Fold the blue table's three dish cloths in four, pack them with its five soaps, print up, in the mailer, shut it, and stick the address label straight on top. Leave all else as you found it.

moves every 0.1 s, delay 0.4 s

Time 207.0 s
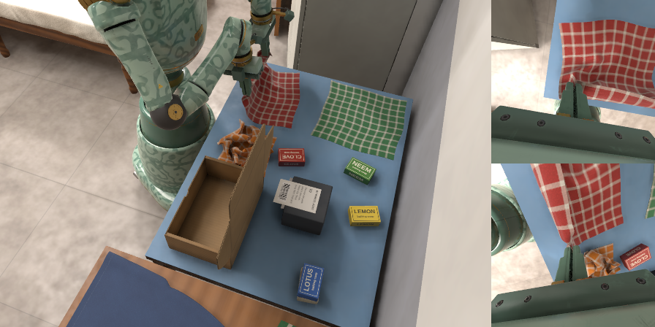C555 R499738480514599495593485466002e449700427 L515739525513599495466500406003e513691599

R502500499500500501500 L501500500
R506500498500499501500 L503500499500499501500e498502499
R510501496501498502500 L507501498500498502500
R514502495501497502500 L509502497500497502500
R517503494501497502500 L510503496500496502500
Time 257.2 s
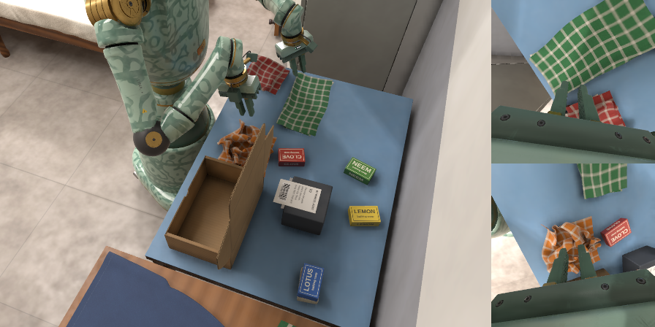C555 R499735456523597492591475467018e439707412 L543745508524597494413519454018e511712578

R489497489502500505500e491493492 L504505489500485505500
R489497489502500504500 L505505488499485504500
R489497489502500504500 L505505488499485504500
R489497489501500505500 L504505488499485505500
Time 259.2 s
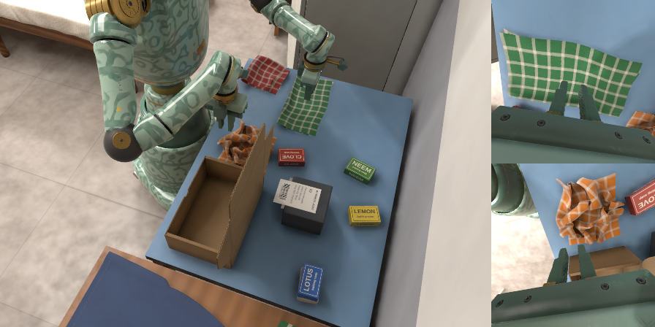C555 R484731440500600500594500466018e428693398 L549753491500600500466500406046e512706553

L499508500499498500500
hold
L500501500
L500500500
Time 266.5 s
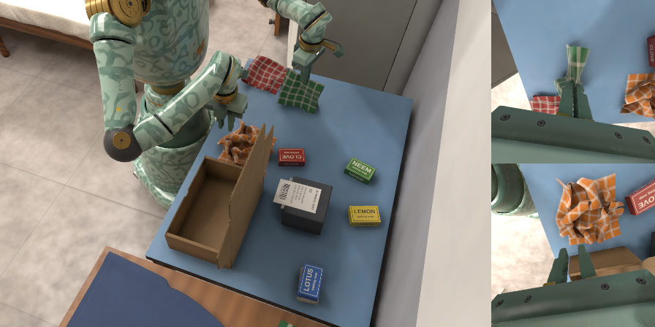C555 R484731440500600500594500466018e427693398 L543732490500600500435500424004e520698555

L489499497500516500500e505494501
L489500496500516501500e504494500
L489500496500516500500e501497499
L489500496499517500500
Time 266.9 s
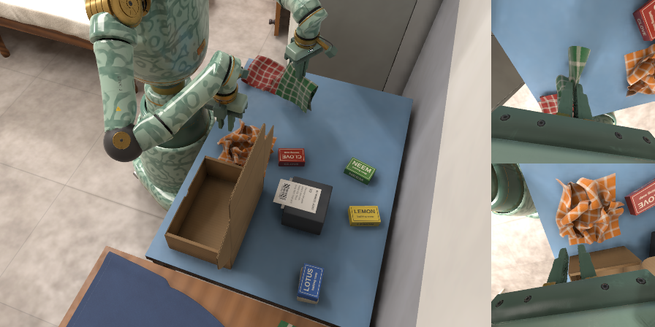C555 R484731440500600500594500466018e427693398 L539729489500600500420500440004e523695556

L489499497499517500500
L490499497500516500500
L490500496500516500500
L489500496500516500500e502496497
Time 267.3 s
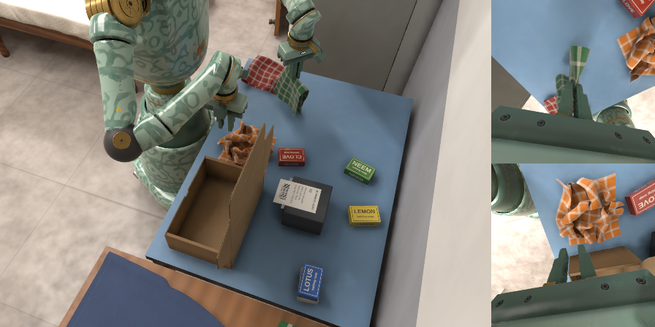C555 R484731440500600500594500466018e427693398 L534729487500600500406500465004e524693556

L489499497500516500500
L490499497500516500500
L490500496500516501500
L489500496500516500500
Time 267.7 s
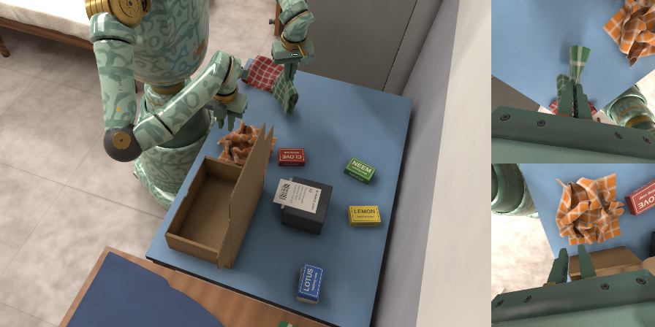C555 R484731440500600500594500466018e427693398 L530729485500600500401500486004e524694555

L489499497500516500500
L490499497500515500500e502496498
L493500498500511500500e503495499
L496500499500507500500
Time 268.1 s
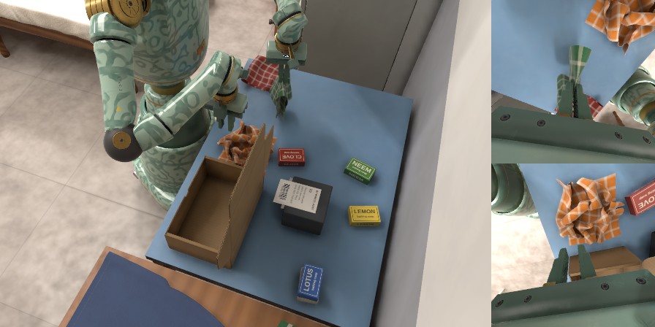C555 R484731440500600500594500466018e428693398 L525729484499600500401499513004e523693553

hold
L499499500
hold
hold
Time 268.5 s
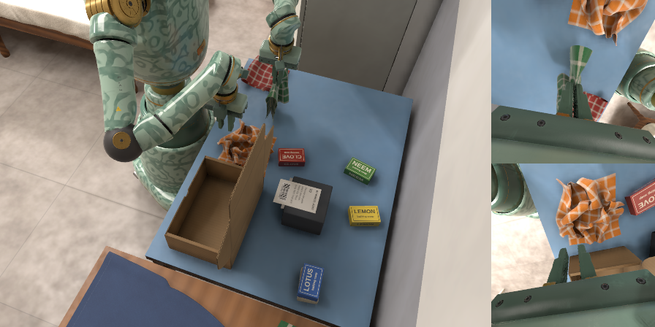C555 R484731440500600500594500466018e428693398 L522729482500600501405499531004e524692552

hold
hold
hold
hold
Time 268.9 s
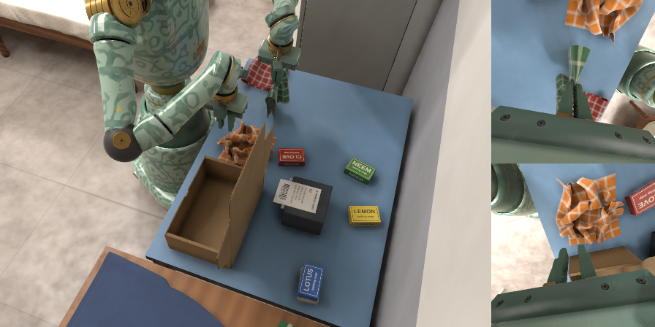C555 R484731440500600500594500466018e428693398 L521729482499600501406499534004e524692552

hold
hold
hold
hold
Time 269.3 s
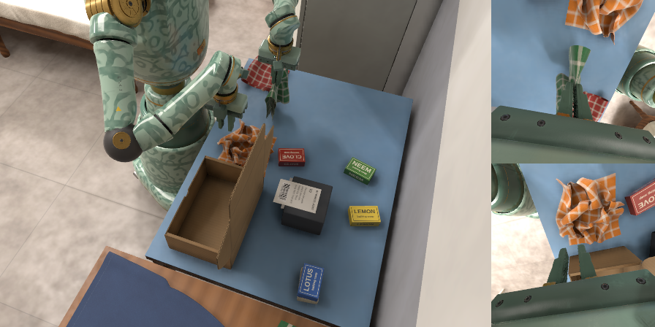C555 R484731440500600500594500466018e428693398 L521729482499600501406499534004e524692552

hold
hold
hold
hold
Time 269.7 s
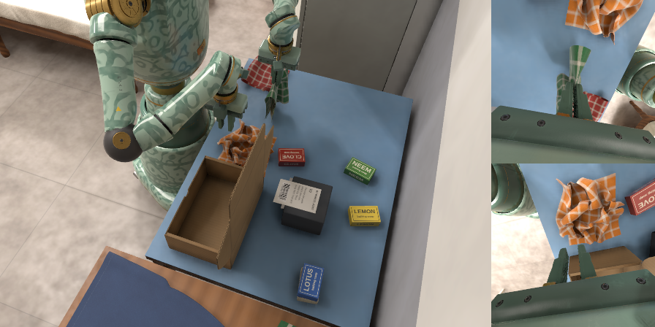C555 R484731440500600500594500466018e428693398 L521729482499600501406499534004e524692552

hold
hold
hold
hold
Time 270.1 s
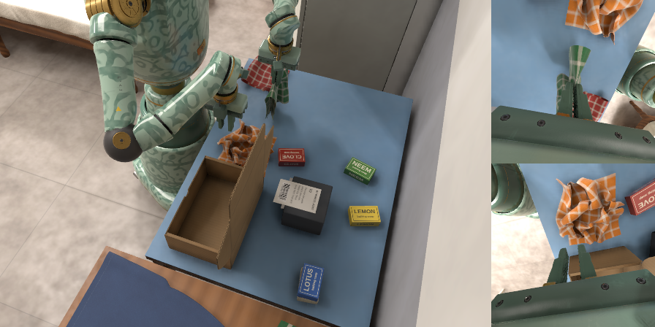C555 R484731440500600500594500466018e428693398 L521729482499600501406499534004e524692552

L498501501499501499500
L495504501
L492507502499500498500
L489510503499500497500
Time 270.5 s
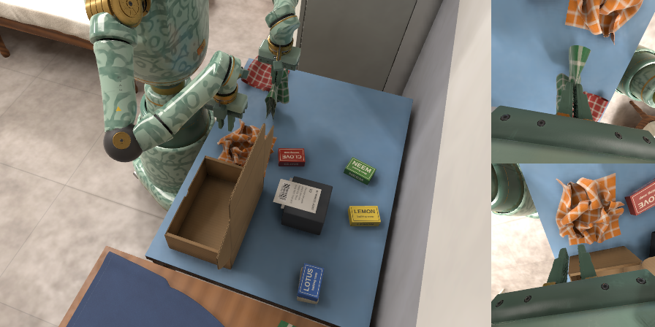C555 R484731440500600500594500466018e428693398 L521729482499600501406499534004e524692552

L487512504498501496500
L487512504498501496500
L486513505499500496500
L486513505499500496500
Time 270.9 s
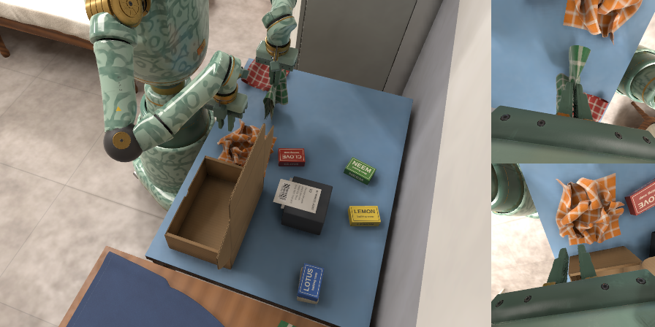C555 R484731440500600500594500466018e428693398 L520731483501600499406501534004e523694553

L487512505498500496500
L487512505498500496500e489514506
L487512505499500496500
L486512505499500496500
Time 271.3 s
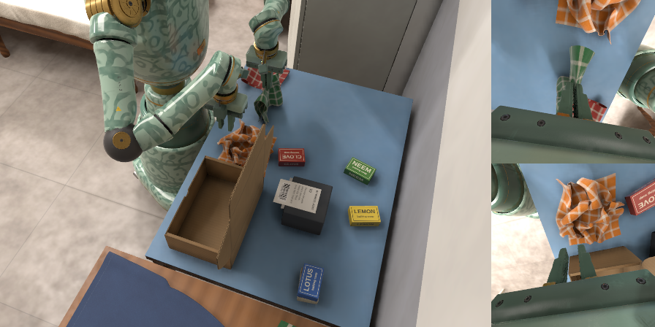C555 R484731440500600500594500466018e428693398 L514737484507600497406508535004e520699556

L487512505498500496500
L487513505498500496500
L487513505499500496500
L487512505499500496500
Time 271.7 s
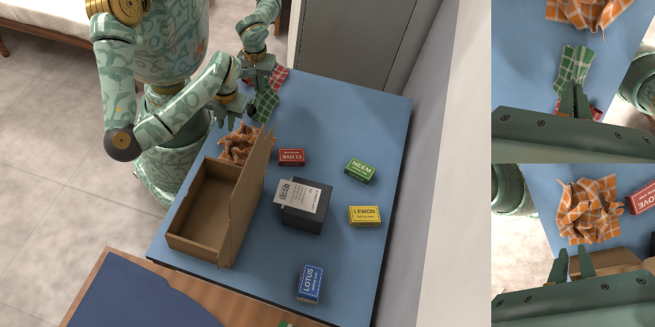C555 R484731440500600500594500466018e427693398 L508742486513599495407515534004e516705558

L487512504499500496500
L487512505499500496500
L487512505498500497500
L487513505498500497500
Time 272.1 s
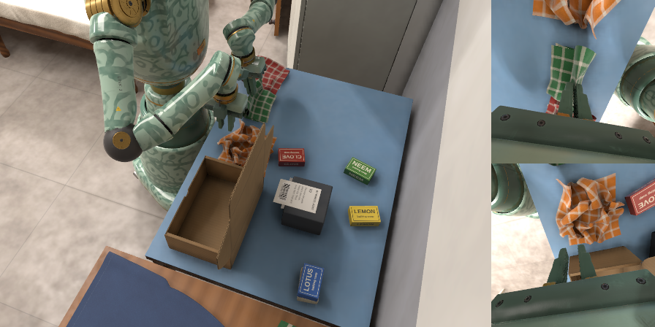C555 R484731440500600500594500466018e427693398 L503748489520598492408521534004e512709561

L488513504
L489513504500500499500
L492510503
L495506502
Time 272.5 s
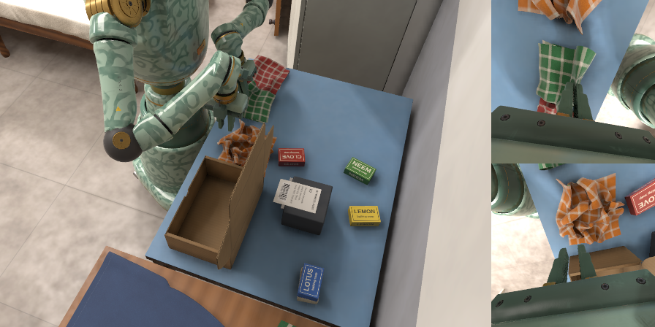C555 R484731440500600500594500466018e427693398 L496754491526596490410528533004e507713563

L498503501
hold
hold
hold
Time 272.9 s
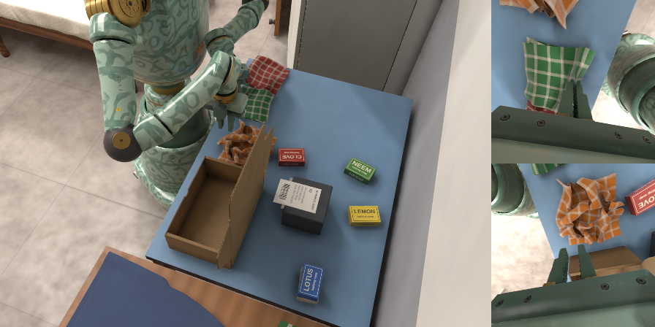C555 R484731440500600500594500466018e427693398 L492759492527596490410529533004e505715564

L499499500500500500518
hold
hold
hold
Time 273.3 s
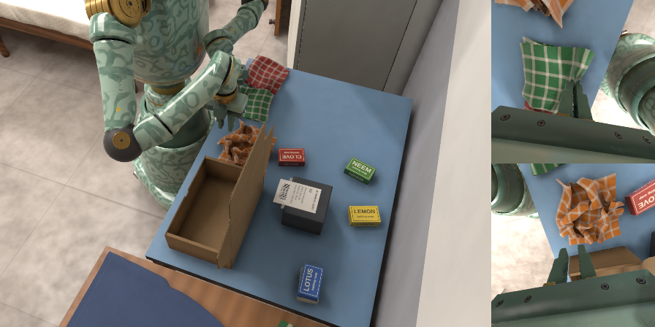C555 R484731440500600500594500466018e427693398 L492760492527596490410529533004e505715564

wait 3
L498499501500500501500
L495497502501500503500
L492495503502500506500
L490493504503500507500
L491492504503500508500
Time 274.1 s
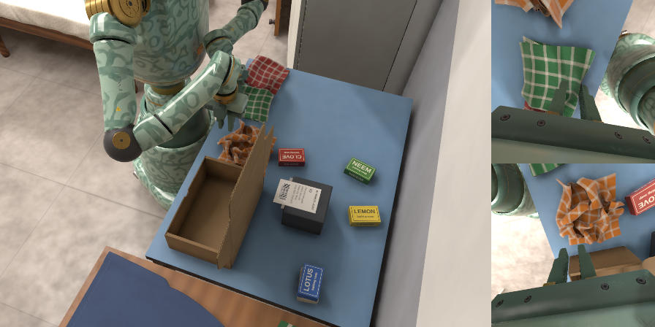C555 R484731440500600500594500466018e427693398 L492759492527596490410529533022e505715564

L492487503504500509500
L496479501504500510500e507493492
L501473498504500510500
L506470493503500508500e526475484
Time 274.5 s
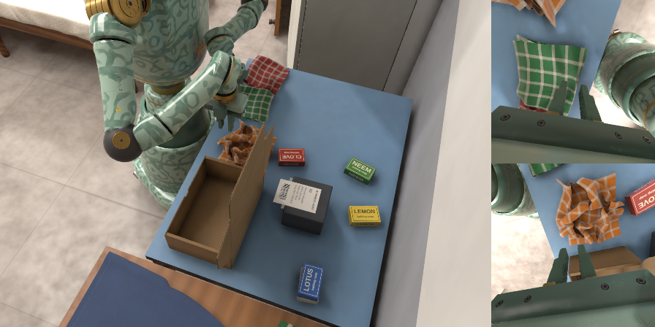C555 R484731440500600500594500466018e427693398 L489757493520598492408521534022e505715564

L510470489502500505500e529469481
L513473485502500503500
L513479485
L509485488
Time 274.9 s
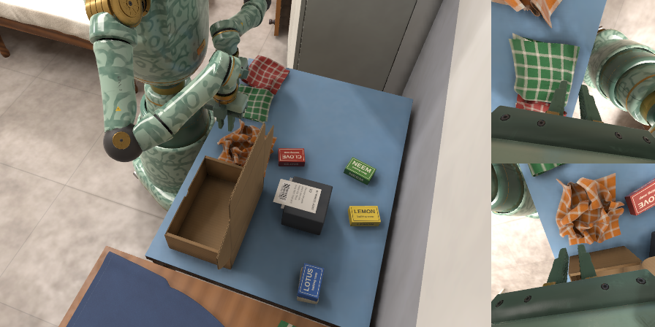C555 R484731440500600500594500466018e427693398 L487749494506600498406506534022e508712561

L505491494
L502496498
hold
hold
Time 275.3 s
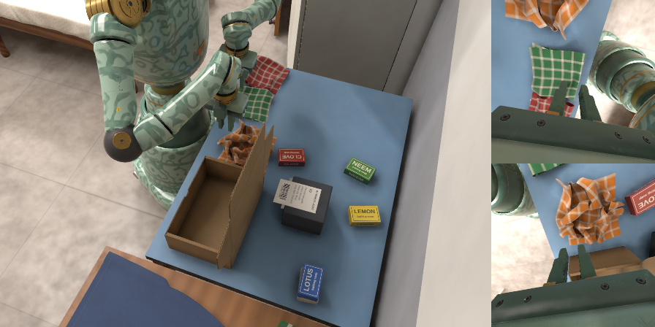C555 R484731440500600500594500466018e428693398 L492738488500600500406500534022e518700553

R499502499500500500526 L500502498500498500506
R499505497 L500504495500496500500
R499509495 L500507491500492500500
R499512494e490510506 L500510488500488500500
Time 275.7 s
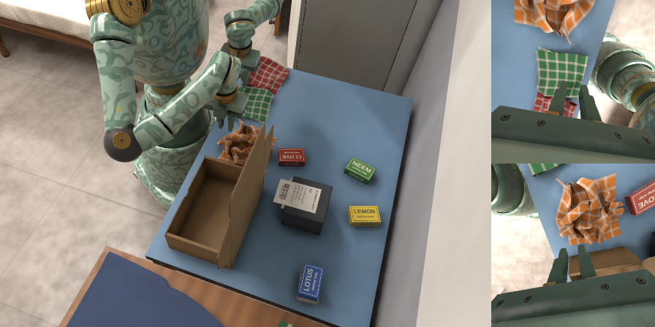C555 R484731440500600500594500466018e428693398 L494735486500600500406500534022e519698551

R498514494 L500511486499487500500
R498515493 L500511485499486500500e487509491
R498516492 L499511485500486500500e486508490
R498516492 L500512485500486500500
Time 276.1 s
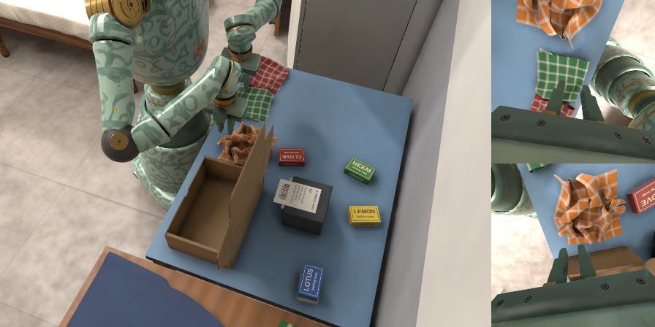C555 R484735438500600501594500466018e425696399 L494739482500600500403500523028e516700549

R498515492 L500512485499486500500
R499515493499500500500 L500511485499486499500
R499515493 L500511486500487499500
R498513494 L500510487500488500500
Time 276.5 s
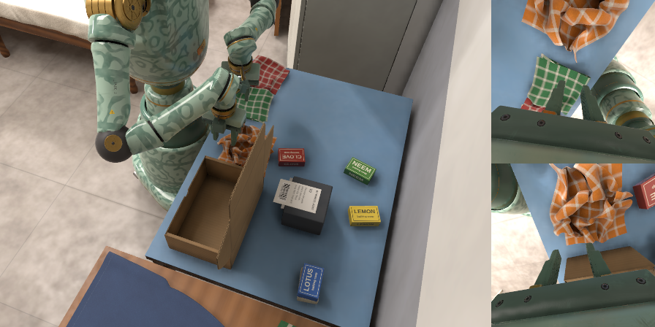C555 R483741435500600501594500466044e421699401 L494743477500600500400500505028e512702546

R498510495 L500507490499490500500
R499506497 L500504494499493500500
R500503499 L500502497
hold
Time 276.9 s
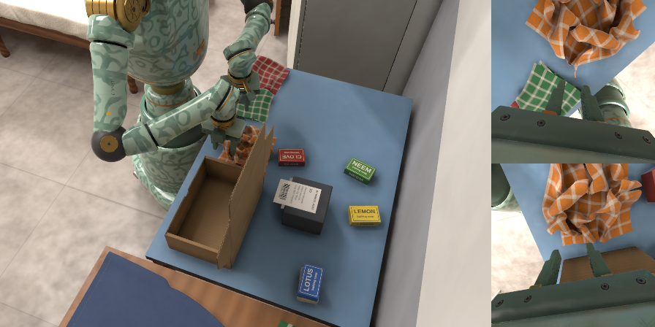C555 R482748432500600500594500466044e417701403 L494749470500600501401500484028e507704541

hold
hold
R500502500 L500503501
R499505500e497505505 L500506501
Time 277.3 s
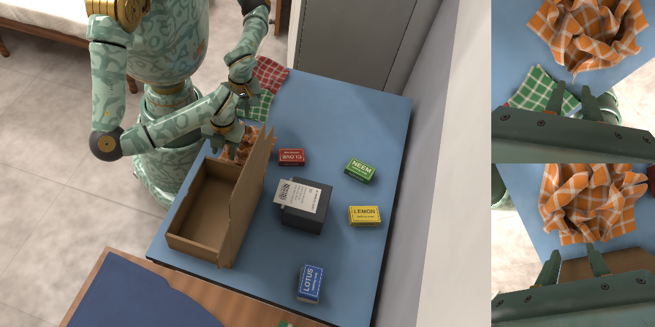C555 R482750431500600500594500466044e415702404 L494750468500600500403500476028e505704539

R499509501 L500511500
R498513501 L501515500
R498515501 L501517500
R499515501 L501517501
R499511501 L500512501
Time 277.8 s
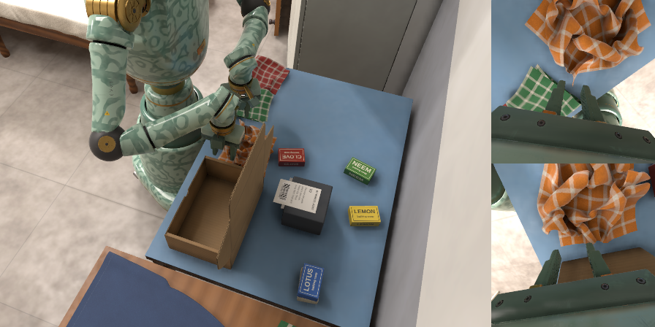C555 R482752431500600500594500466044e415703405 L494752468500600500403500476028e505704539

R499507500 L500508500
R499503500500501499500
hold
R500499500500500500500
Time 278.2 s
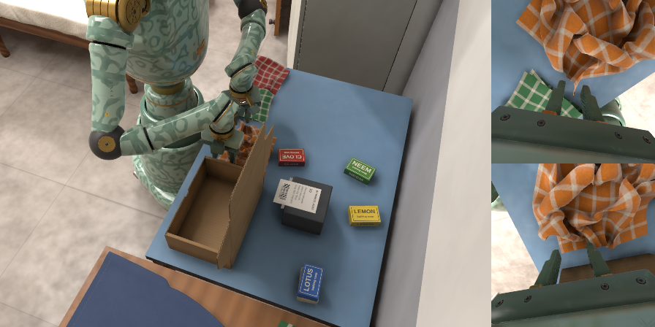C555 R482758431500600500594500466044e413706408 L495760468500600500403500476028e503706540

hold
R500500501
L500500501500500500493
hold
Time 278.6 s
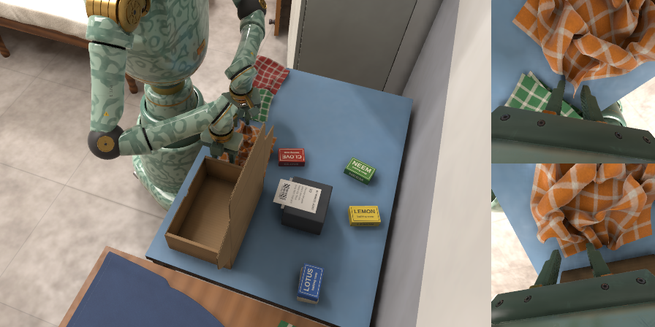C555 R482760431501600500594499465044e412707409 L495761468500600500403500476028e502707540

hold
L500499500500500500493
hold
L500499500500500500495
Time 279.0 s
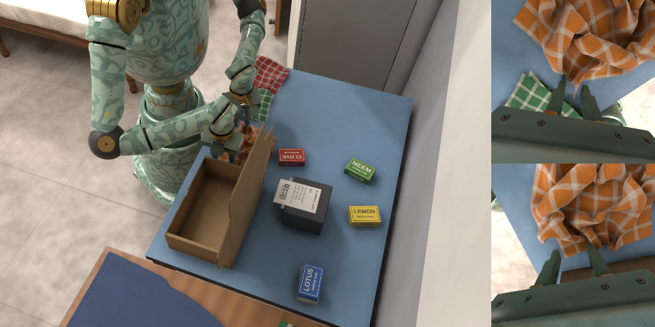C555 R482760431500600500594500465044e412707409 L495761468500600500403500476021e502707540

L499500500
L499500500500500500497
hold
L500500500500500500497
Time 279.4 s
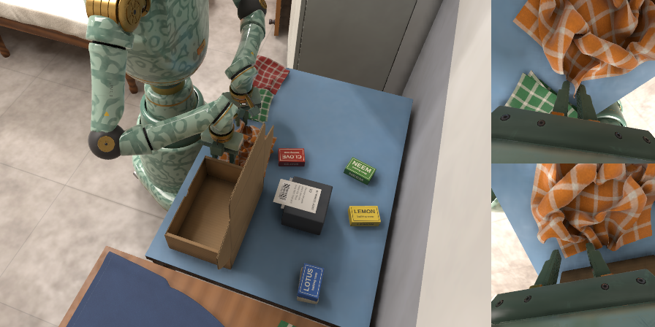C555 R482760431500600500594500465044e412707409 L495761468500600500403500476008e502707540

hold
hold
L500499500500500500504
hold
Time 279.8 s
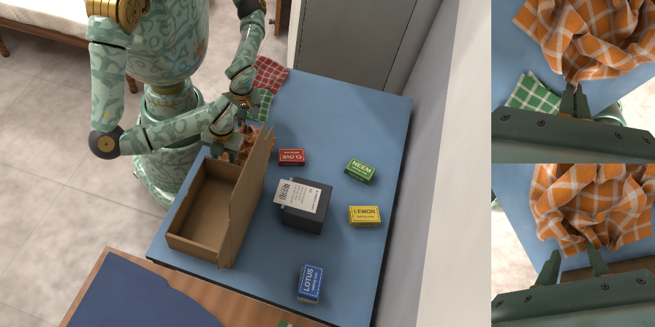C555 R482760431500600500594500465044e412707409 L495761468500600500403500476002e502707540

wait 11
R500501500
R500502500
R500502500
R499502500
R499502501
R500502501
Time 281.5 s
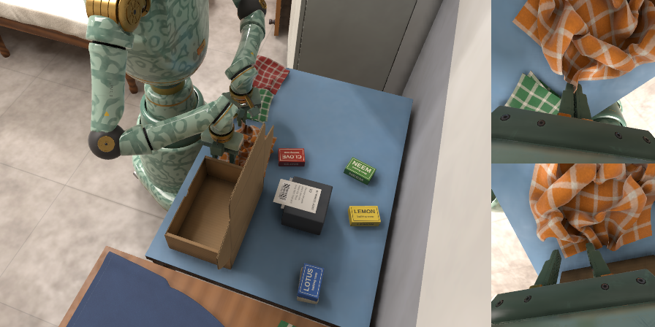C555 R482760431500600500594500465044e412707409 L495761468500600500403500476002e502707540

R500503500
hold
R500502500
hold
